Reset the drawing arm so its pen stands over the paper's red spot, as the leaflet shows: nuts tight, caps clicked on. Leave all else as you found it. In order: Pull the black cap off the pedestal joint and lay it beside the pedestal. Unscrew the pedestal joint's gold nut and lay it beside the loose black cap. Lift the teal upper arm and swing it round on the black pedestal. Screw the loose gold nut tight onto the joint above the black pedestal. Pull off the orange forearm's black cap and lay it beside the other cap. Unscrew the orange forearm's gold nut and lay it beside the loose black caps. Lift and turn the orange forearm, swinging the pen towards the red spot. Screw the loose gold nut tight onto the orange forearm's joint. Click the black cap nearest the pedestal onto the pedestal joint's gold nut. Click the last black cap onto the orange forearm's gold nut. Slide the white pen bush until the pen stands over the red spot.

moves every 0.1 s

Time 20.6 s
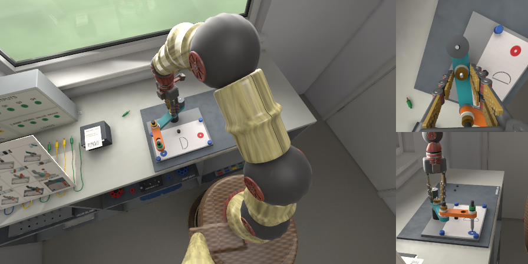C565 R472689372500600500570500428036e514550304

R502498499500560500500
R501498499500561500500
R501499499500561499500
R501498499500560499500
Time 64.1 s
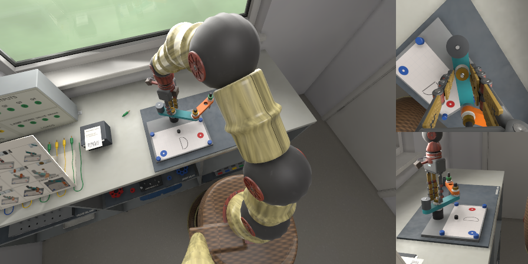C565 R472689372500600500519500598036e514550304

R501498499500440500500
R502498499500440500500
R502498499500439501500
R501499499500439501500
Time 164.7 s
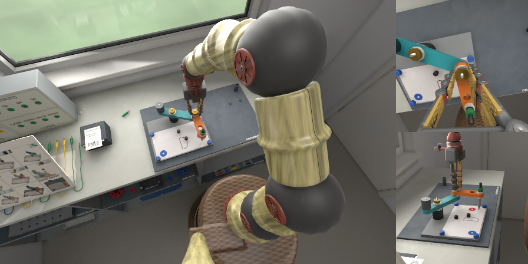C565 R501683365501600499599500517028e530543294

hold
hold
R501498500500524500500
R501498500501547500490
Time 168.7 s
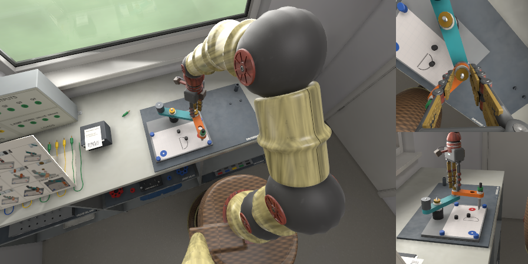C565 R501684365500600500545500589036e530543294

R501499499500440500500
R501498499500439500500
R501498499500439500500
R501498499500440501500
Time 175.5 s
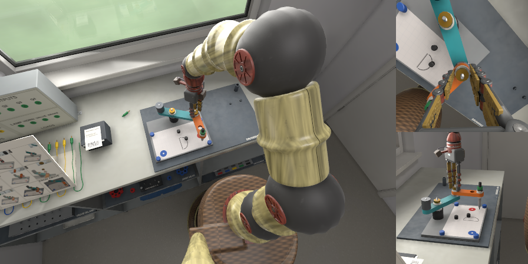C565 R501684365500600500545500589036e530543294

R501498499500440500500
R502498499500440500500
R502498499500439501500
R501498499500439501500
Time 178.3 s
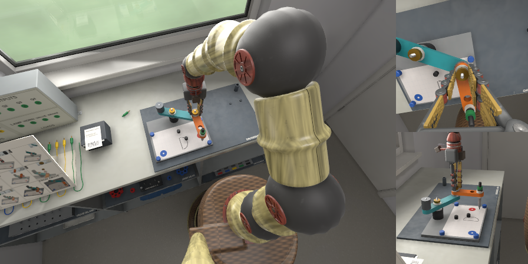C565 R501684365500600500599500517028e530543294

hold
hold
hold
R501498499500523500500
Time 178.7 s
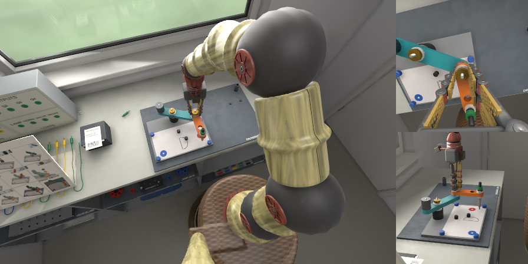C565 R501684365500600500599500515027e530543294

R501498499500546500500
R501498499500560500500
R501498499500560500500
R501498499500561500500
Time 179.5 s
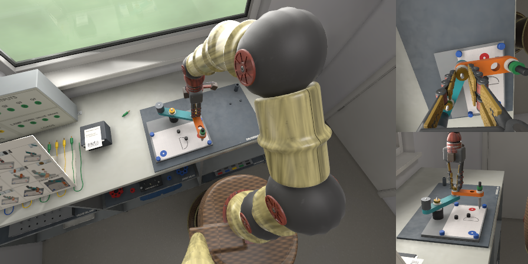C565 R501684365500600500508500400027e530543293

R501498499500561500500
R501498499500561500500
R501498499500561500500
R501498499500560500500
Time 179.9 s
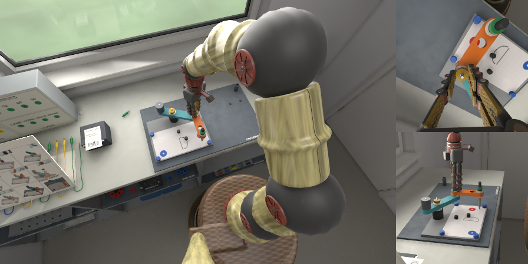C565 R501684365500600500432500427027e530543293

R500498499500560500500
R500498499500561500500
R500498499500561500500
R500498499500561500500
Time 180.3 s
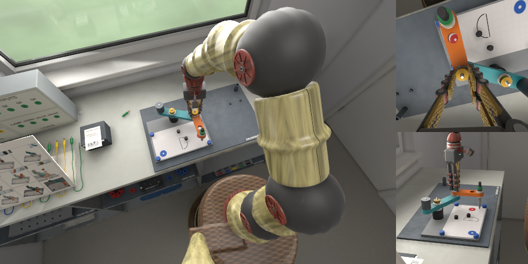C565 R501684365500600500400500491027e530543294

R500498499500561500500
R500498499500561500500
R500498499500561500490
R500498499500561500500
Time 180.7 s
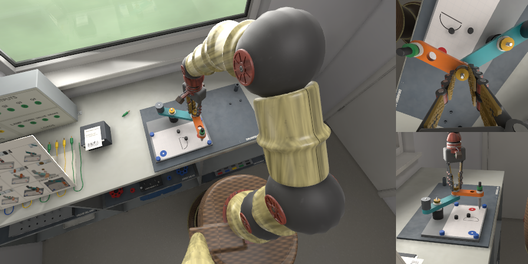C565 R501684365501600500426501567027e529543294

R500498499500561500500
R500498500501562500500
R501498500501562501500
R503499500501562500500
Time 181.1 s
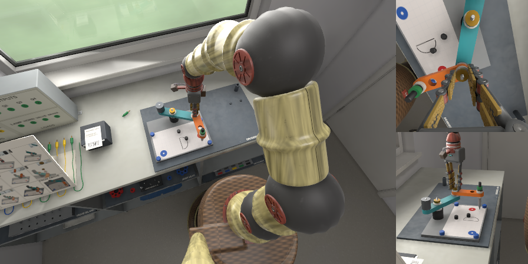C565 R501684365500600499510501599027e530543294

R503499499501562500500
R502499499500562499500
R502499499500559500500
R502499498500540500490
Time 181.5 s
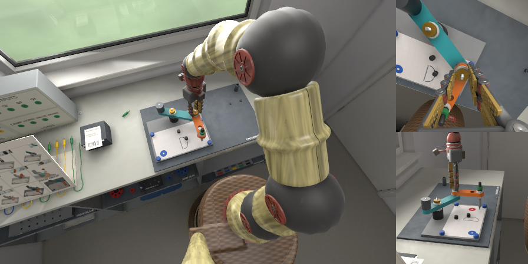C565 R501684365500600499578501563028e530543294

R502499499500519500500
hold
hold
hold
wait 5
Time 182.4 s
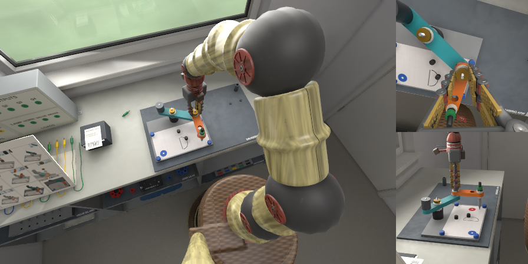C565 R501684365500600499583500556027e530543294

hold
R501498500501500500514
R501498500501500500510
hold
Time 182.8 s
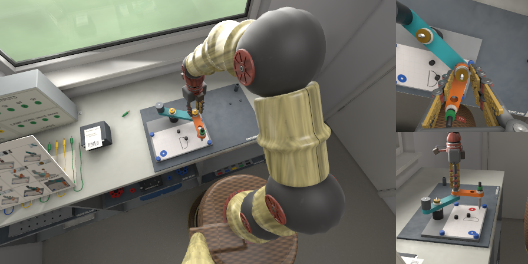C565 R501684365500600500583500556041e530543294

hold
R501493498
R501483499
R500476498500499500496
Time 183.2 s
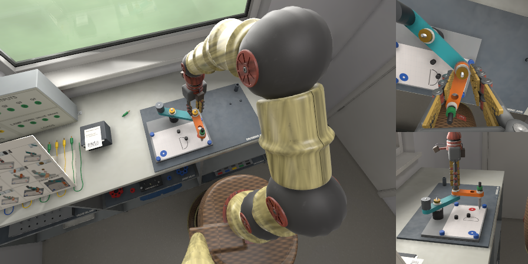C565 R501682365500600500583500556037e531542292

R497476496500498500500
R490484491499497500500
R479491486500496500500
R470497480500494500500
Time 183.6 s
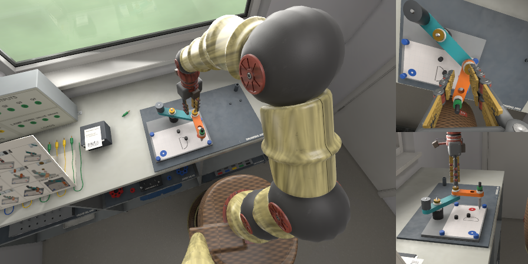C565 R495675362500600500580500560034e530540288

R463498475500491500500
R464501475499490500500
R470505478499491501500
R480515485500494501500
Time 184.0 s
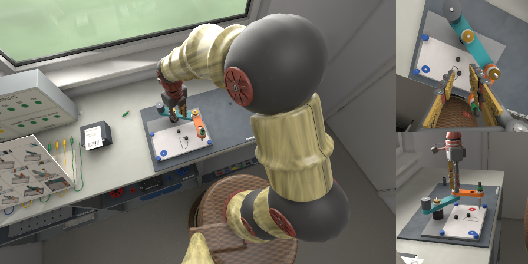C565 R481677353501600500572499570034e526540286

R488525491500496501500
R495535495
R499538498
R501535499
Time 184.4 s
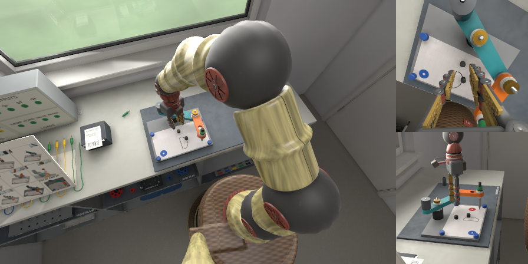C565 R479689352501600500570500571034e520545291

R502527499
R502516499
R502506499
hold
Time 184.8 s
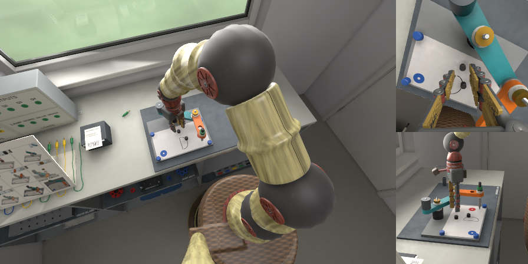C565 R479697352500600500570500571034e517548294

R501498499
hold
R501501499
R501513500
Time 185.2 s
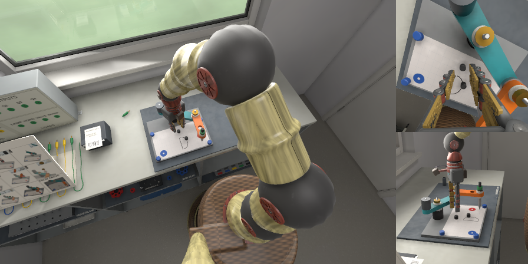C565 R479698352500600500570500571034e517549295

R502524500500500500475
R502528500
R501522500
R501511499
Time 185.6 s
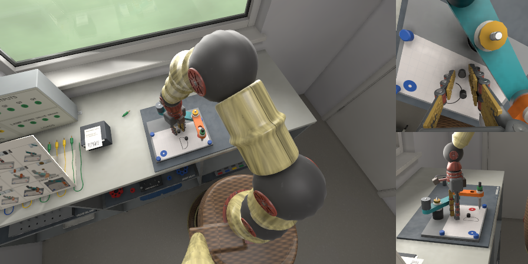C565 R479709352501600499570500571027e514554300

hold
hold
R502498499
hold
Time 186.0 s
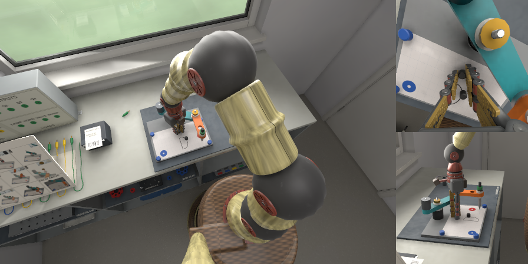C565 R479709352500600500570500571016e514554300

hold
hold
hold
R501486499
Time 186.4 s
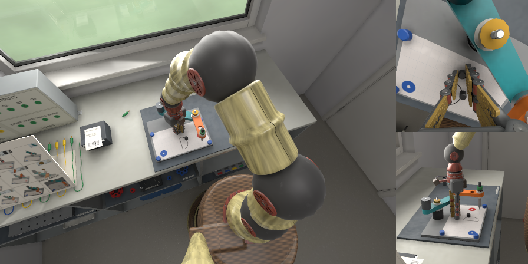C565 R479709352500600500570500571016e514554300

R501472499
R500456500
R501449498
R501446499
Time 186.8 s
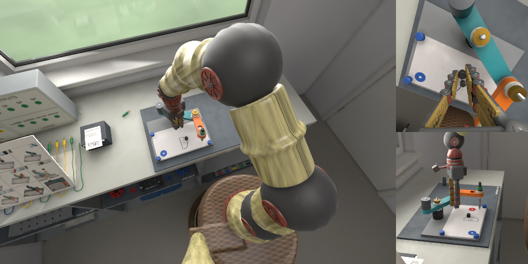C565 R479692352500600501570500571016e519547293

R500451501
R498461507
R495472514
R491484526
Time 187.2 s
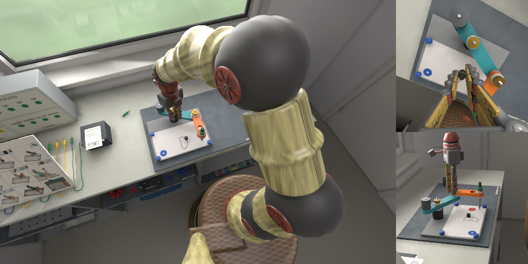C565 R477678356500600500570500571016e522542288

R487494535
R486501538
R488505533
R493508521
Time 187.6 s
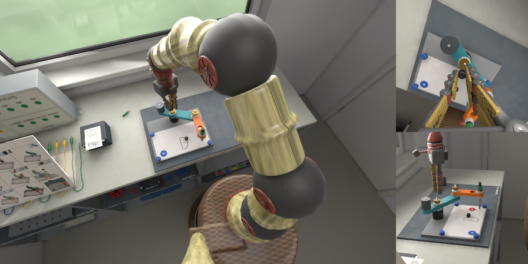C565 R473679369501600499570500571016e518547297

R497510510
R500508502
hold
R501498499
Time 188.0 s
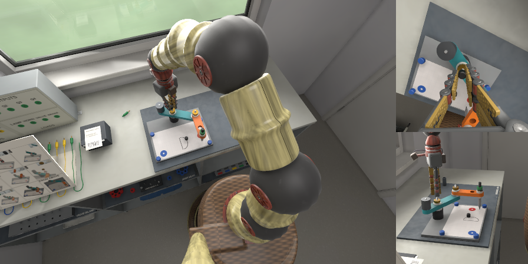C565 R472682372500600500570500571016e516549300

hold
hold
R500501501495500495500
R499503502490500490500
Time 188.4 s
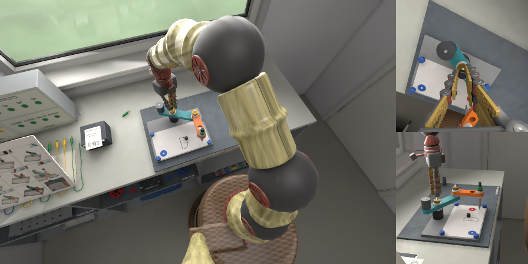C565 R471682372504600496570500571016e515550302

R499505502491500491500
R500505501
R503501498
R505499497
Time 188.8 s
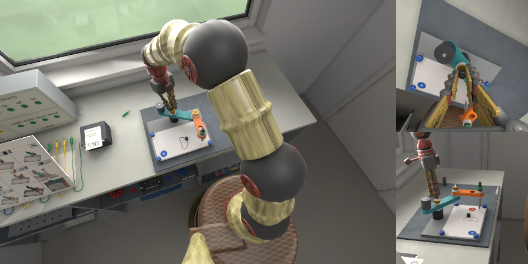C565 R472684372510599490570500571016e512554306

R504500495502500501500
R501500496503500503500
R501501496504500505500
R502501498505500506500
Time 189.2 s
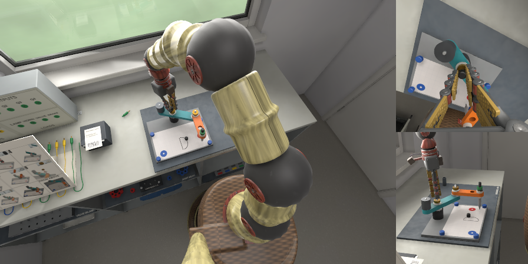C565 R472685372505600495570500571016e513552304

R502501499504500504500
hold
hold
hold
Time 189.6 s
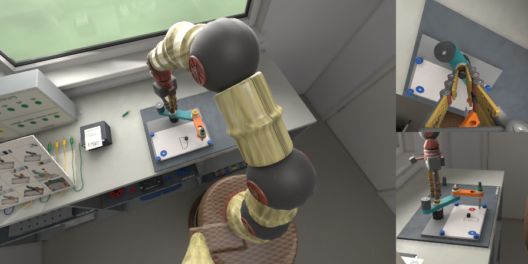C565 R472685372503600498570500571016e514551303

R502502499501500502500
R502504498503500503500
R502506498
R501507499501500501500
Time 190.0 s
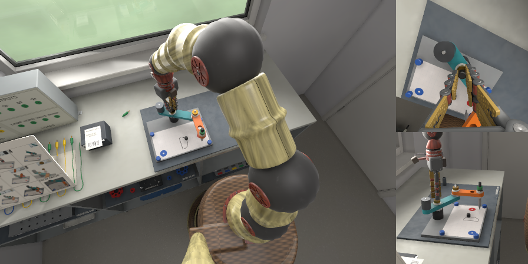C565 R471686373500600500570500571016e515551302

R501507499
hold
hold
R501502499
R501497499
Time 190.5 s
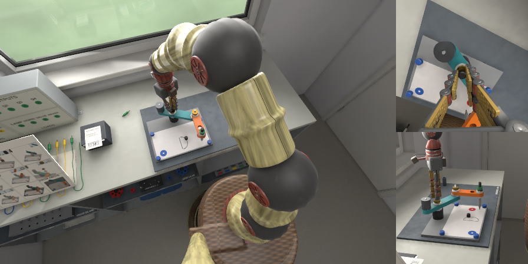C565 R472686373500600500570500571016e515551303

R501496499
hold
hold
R501497499
R501498499500500500516
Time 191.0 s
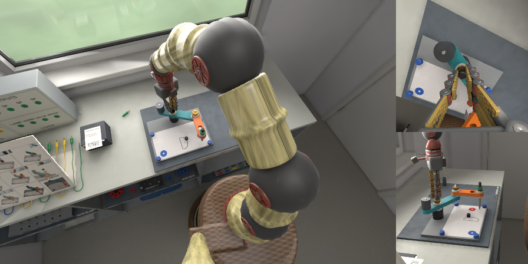C565 R472686372500600500570500571016e516551301

hold
hold
hold
hold
hold
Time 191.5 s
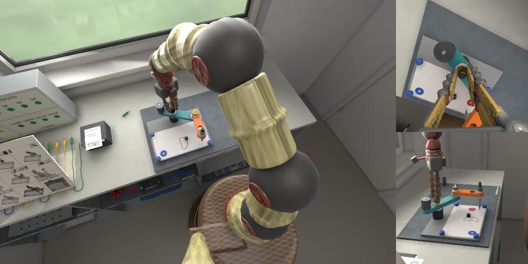C565 R472686372500600500570500571026e516551302

hold
hold
R501497499
R501488499
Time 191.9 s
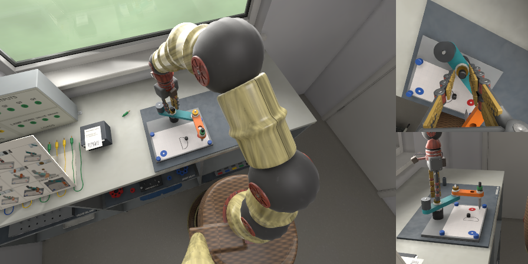C565 R472686372500600500570500571032e516551302

R502478498
R504475495500500500505
R507481489500500500500
R513489478
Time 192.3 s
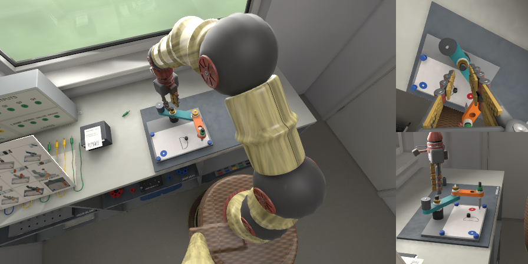C565 R473678369500600500570500571032e518547297

R520495467
R526498457500500500504
R529499452500500500497
R528500454
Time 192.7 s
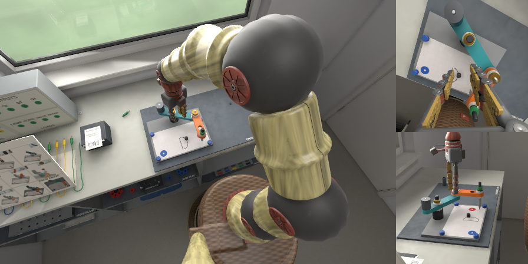C565 R483678352500600501570500571037e525540286

R524503461
R517513473
R511523482
R506533491
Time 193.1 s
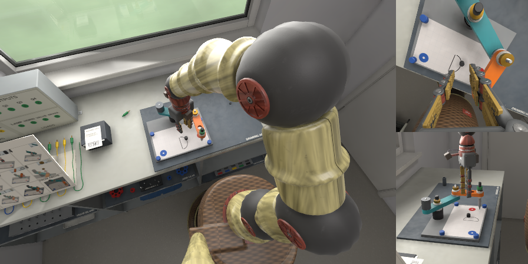C565 R488683344500600500570500571034e528539281

R503537496
R502534499
R501525499
R501512499
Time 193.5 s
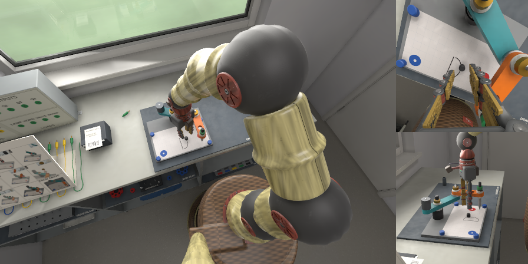C565 R489696342500600500570500571034e524544288

hold
hold
hold
hold
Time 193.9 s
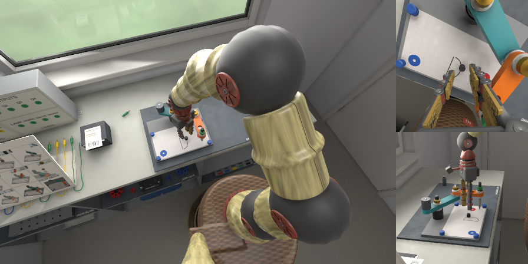C565 R489697342500600500570500571034e523545288

hold
R502512499
R502525498500500500475
R503530498
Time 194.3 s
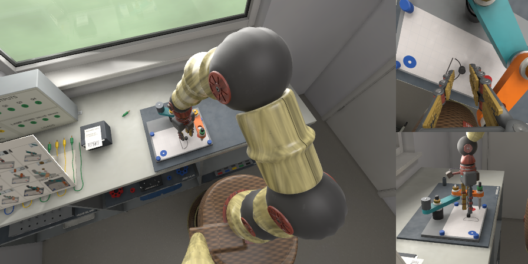C565 R489704342500600500570500571034e521547292

R502522499
R502511499
hold
hold
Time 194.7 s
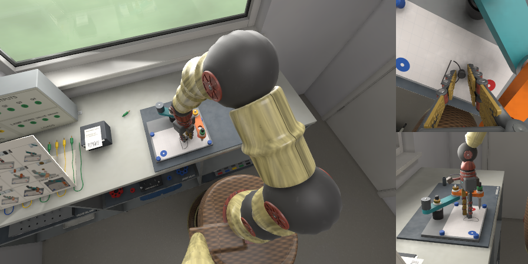C565 R489709342500600500570500571021e519550295

hold
hold
hold
hold
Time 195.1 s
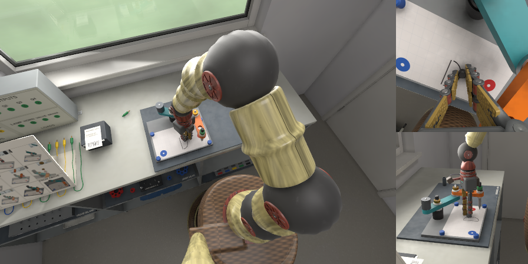C565 R489709342500600500570500571016e519550295

R501488499
R501476499
R501460499
R501453498
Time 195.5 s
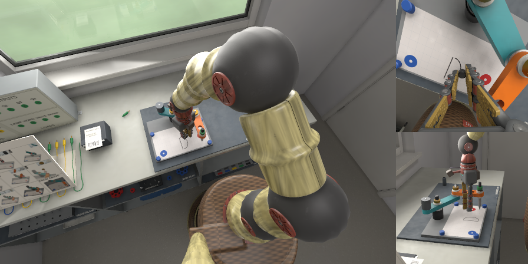C565 R489698342500600500570500571016e522546290

R500448500
R501449500
R502456502
R504464505
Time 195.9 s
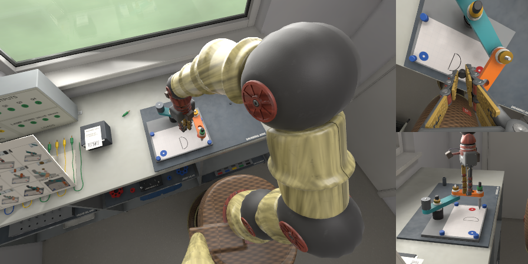C565 R489680343500600500570500571016e529538279

R507475513
R511484521
R516492531
R519497538
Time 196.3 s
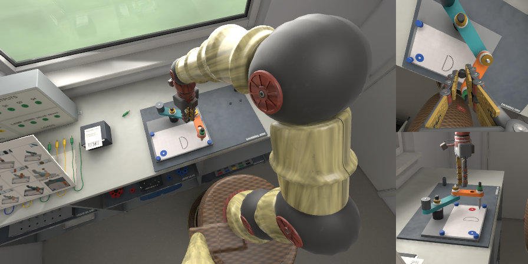C565 R493675351500600499570500571016e531537281

R519499538
R517500532
R513500522
R509501514
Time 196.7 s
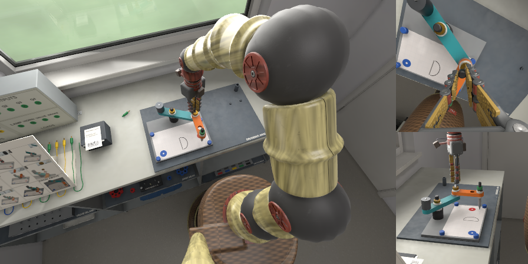C565 R500675364500600499570501571016e532540288

R505501507
hold
hold
hold
R500501499495500495500
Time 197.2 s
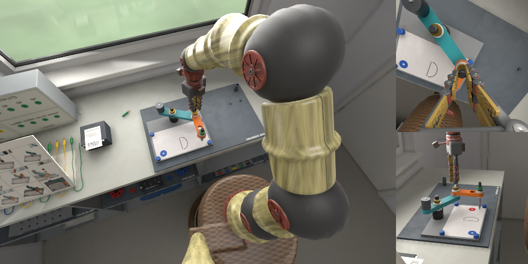C565 R501676365500600500570500571016e532540290

R500503500490500490500
R499505501491500491500
R500505500
R503502498
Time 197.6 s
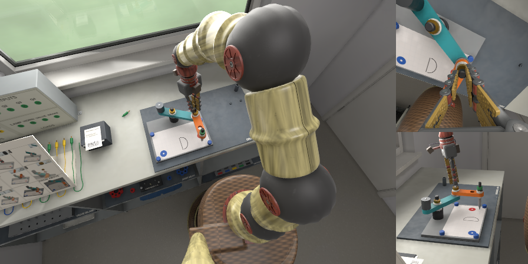C565 R500678365511599489570500571016e527544296

R505500497
R504500495502500501500
R501500496503500503500
R501501496504500505500
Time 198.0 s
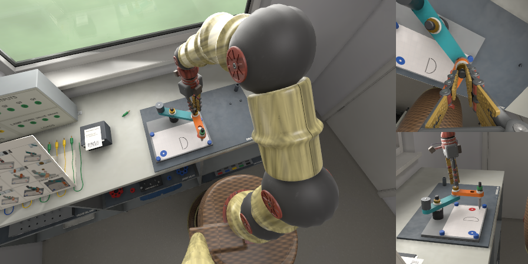C565 R501678365509599492570499571016e528543295

R503502498505500506500
R503501498504500505500
hold
R501498499
